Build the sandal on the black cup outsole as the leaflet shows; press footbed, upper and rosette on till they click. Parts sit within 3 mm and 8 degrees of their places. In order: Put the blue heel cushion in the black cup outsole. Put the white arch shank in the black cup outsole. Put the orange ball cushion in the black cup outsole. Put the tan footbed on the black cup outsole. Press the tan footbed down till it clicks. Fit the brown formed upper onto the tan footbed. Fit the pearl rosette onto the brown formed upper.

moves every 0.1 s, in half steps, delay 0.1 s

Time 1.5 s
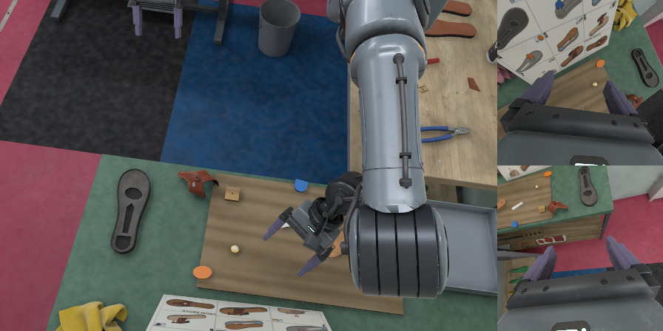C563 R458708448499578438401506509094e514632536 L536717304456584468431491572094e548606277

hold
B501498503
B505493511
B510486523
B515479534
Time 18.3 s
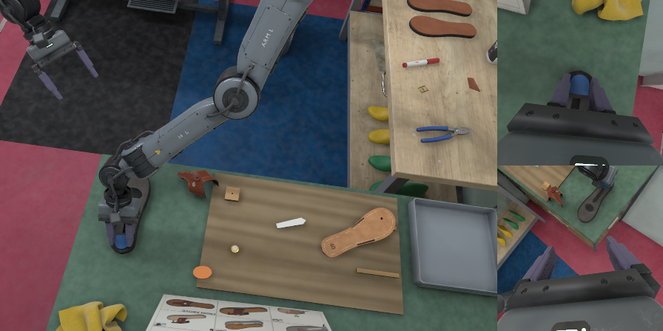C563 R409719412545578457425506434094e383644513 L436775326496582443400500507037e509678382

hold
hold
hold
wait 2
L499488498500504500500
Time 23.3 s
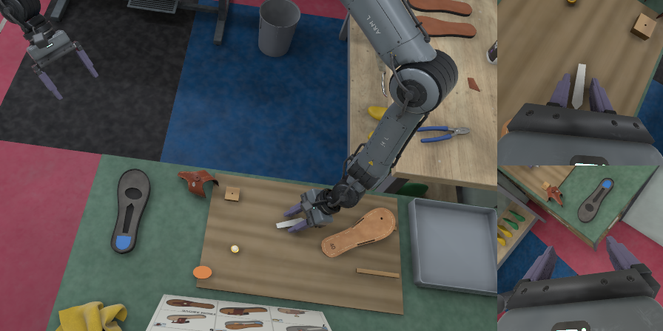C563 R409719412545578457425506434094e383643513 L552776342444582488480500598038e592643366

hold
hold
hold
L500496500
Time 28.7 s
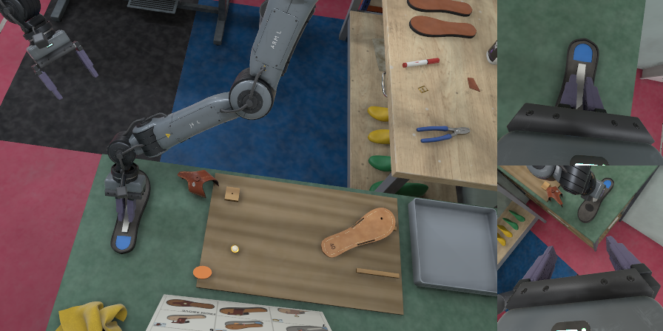C563 R409719412545578457425506434094e383643513 L438774343494582443400500509016e518683386

L500506500
hold
L498502501
L500502500
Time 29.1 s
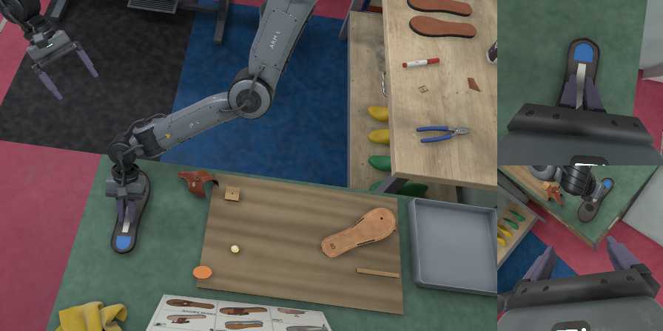C563 R409719412545578457425506434094e383643513 L438775343495582443400500509016e517683386

hold
hold
L500496500
L500494500
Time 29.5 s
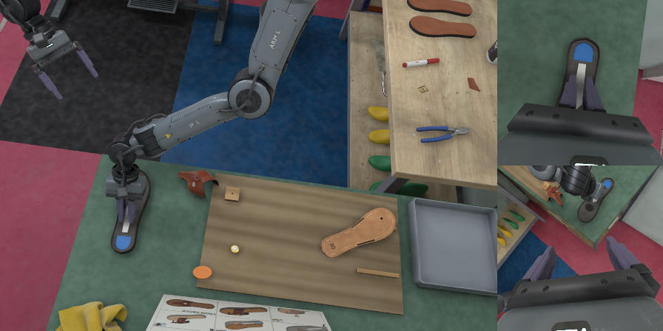C563 R409719412545578457425506434094e383644513 L438775343494582443400500509016e518683386

L500494500
L500498500500498500500
L500502500
hold
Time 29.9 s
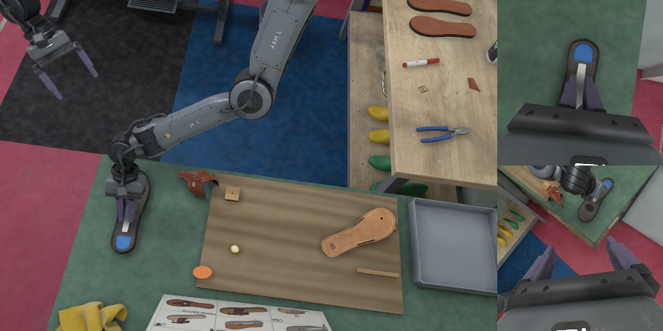C563 R409719412545578457425506434094e383643513 L438774343495582444400500509016e518683386

L500502500
L500504500
hold
L498502501
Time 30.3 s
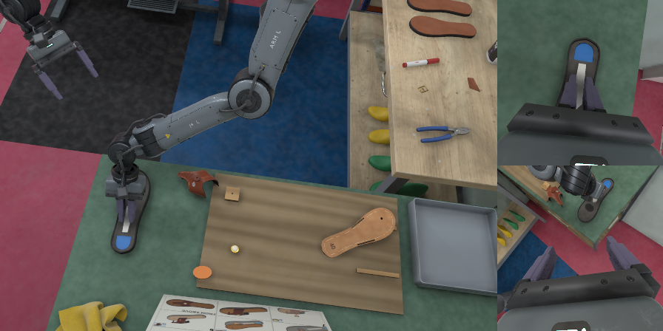C563 R409719412545578457425506434094e383643513 L438775343495582443400500509016e517683386

L500502500
hold
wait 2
L500500500500500500514
L500500500500500500510
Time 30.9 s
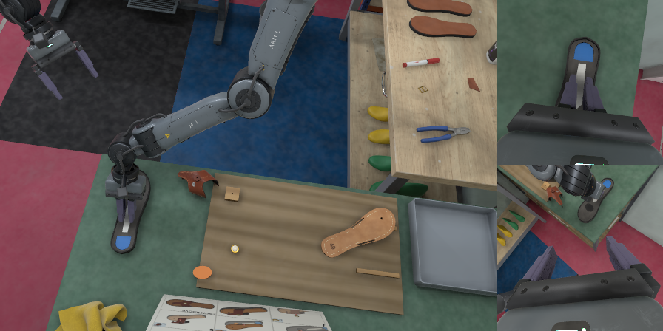C563 R409719412545578457425506434094e383643513 L438775343495582443400500509016e517683386

hold
hold
hold
hold
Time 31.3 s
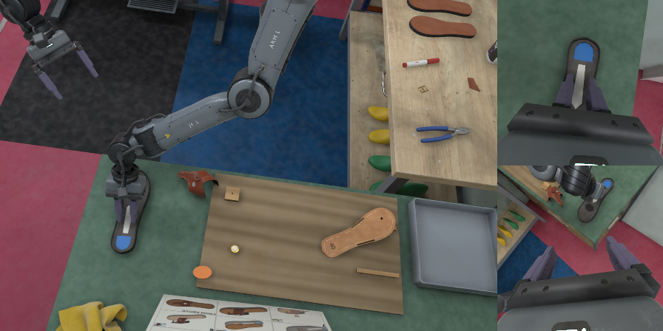C563 R409719412545578457425506434094e383643513 L438775343495582443400500509026e517683386

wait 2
L500486500
L502470499500500500540
L512446491500498500540
L527432481500498500540
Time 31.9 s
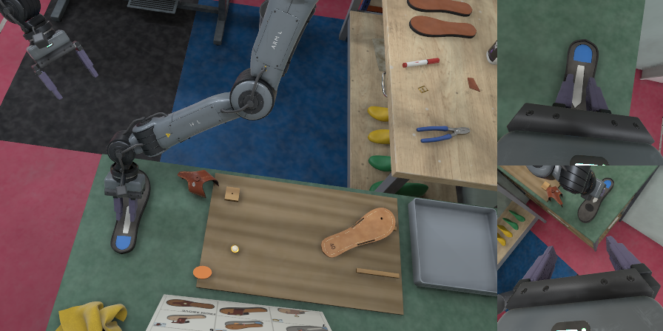C563 R409719412545578457425506434094e383643513 L438771343495582444400499509026e522683383

L552442462500498500540e571498474
L574466447499498498540e578496480
L587486437497498499540e577494482
L588496435498498501531
